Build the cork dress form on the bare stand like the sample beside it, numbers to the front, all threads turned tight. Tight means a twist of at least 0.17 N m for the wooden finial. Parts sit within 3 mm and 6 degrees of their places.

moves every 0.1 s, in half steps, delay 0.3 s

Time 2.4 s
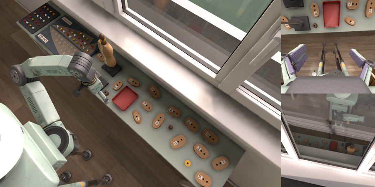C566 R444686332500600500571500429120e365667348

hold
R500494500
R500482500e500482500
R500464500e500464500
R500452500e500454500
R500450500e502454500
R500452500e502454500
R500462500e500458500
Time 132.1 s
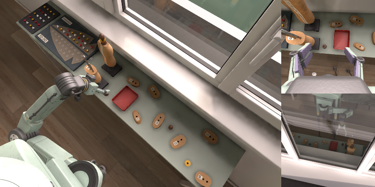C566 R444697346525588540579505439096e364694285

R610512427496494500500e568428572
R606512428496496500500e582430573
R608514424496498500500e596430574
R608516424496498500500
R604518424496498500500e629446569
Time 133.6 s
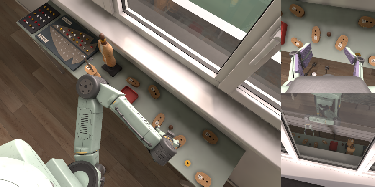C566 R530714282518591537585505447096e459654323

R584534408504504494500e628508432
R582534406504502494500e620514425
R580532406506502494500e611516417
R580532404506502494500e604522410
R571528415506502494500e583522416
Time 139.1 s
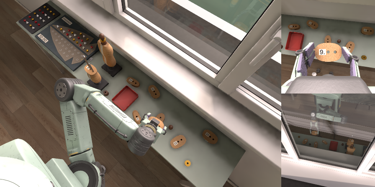C566 R507695303526585545582505443081e415659322

R413460583e395528437
R413462579502502500500e420542449
R415464579502504502500e441546461
R415464579502504502500e440520447
R411464581e444508443
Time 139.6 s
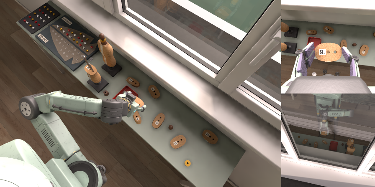C566 R485685324527585544581504442081e388665310

R409466579502504500500e456514452
R409468581502504500500e470524470
R411470579502504500500e482520480
R409470581502504500500e487518487
R411470579504504500500e493508491
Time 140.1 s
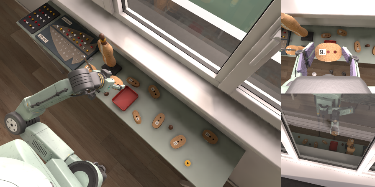C566 R462675345529585544578505438081e372672296

R412472577504504500500e496504496
R412472575502506500500e500498500
R414476573502504500500e506494506
R435490557502502502500e506496506
R459508539502502502500e500506500
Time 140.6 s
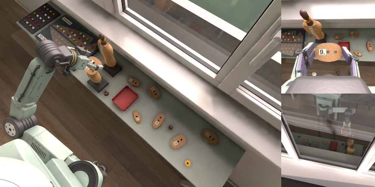C566 R434667369533584543575505434081e369676293

R484516519
R496516506
R502516500
R502514500
R502510500
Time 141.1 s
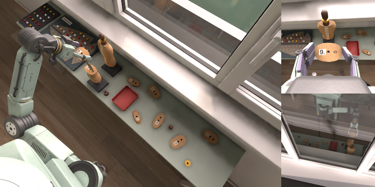C566 R424667378533584543574506433081e370676294

R500504500
hold
hold
R500510500
R500520498
R500518498
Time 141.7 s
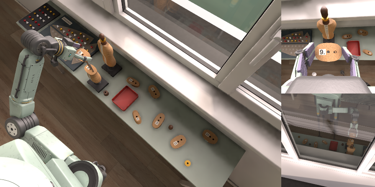C566 R424670378533584544574506433081e369679293

hold
hold
hold
R498526502496500500500
R498554502492500499500e496528498
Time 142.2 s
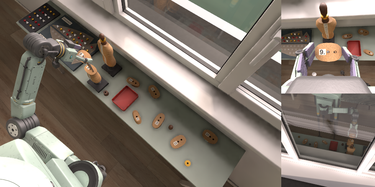C566 R424673378533584544574506433081e368681293

R500576502e491542491
R500580500
R500582500
R500574500e493550483
R500562500e495538486
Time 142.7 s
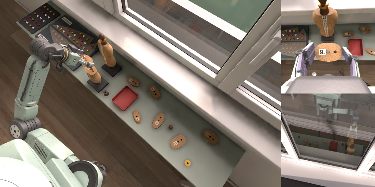C566 R424687378533585541574504433081e367690291

R500538500e497522490
R500520500
hold
hold
R500500500500500500511
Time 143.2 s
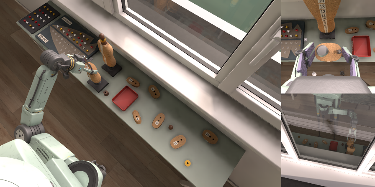C566 R424701378533585541574504433081e366699288

hold
hold
hold
R498498496
R482486478
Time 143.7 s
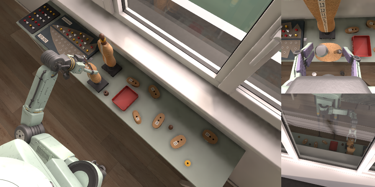C566 R424701378533585541574504433090e366699288

R469474457500500500509
R483470434
R515480419498500500500e483496467
R556500424498500502500e491498483
R590518433498500502500e502502502
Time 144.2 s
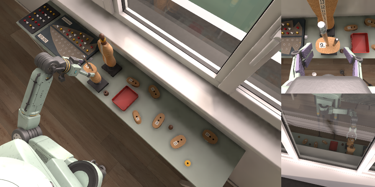C566 R420697371533585541574504433093e364699285

R609526441496500502500e510498521
R613528441e516496531
R613528445e523492542
R615528445498502500500e528486550
R615526447e539480561
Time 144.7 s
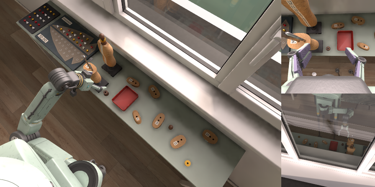C566 R440699353531586540574504433101e362699282

R614528449496502500500e545476568
R616528451
R616528453498500500500
R616528453
R616528453498502500500e596466582
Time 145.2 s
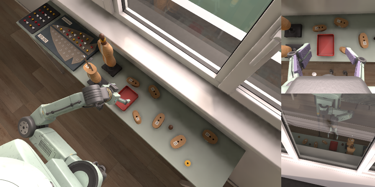C566 R470707338531587538574503433101e371695296

R614526455e604468575
R616526455498502500500e613470569
R614526455
R616528453
R614526453498502500500
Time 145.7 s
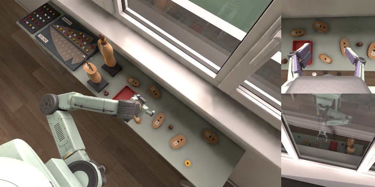C566 R501714325530588537574503433101e395686318

R614526453e634488527
R614524455e633490515
R614522453e632496505
R614522453e629500494
R618520453498502498500e628502484
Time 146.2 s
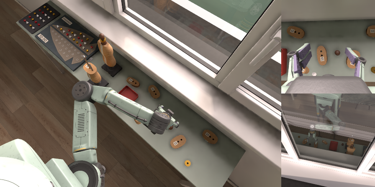C566 R536722311529589536573503432101e438680331

R616520453e620502476
R616520453e617504467
R614518453e614510459
R610518457e604510454
R589514465500502498500e582510458
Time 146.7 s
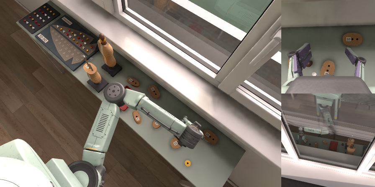C566 R567728298529589535573503432101e473680326

R560510477e548506472
R531504490
hold
R502498502
hold
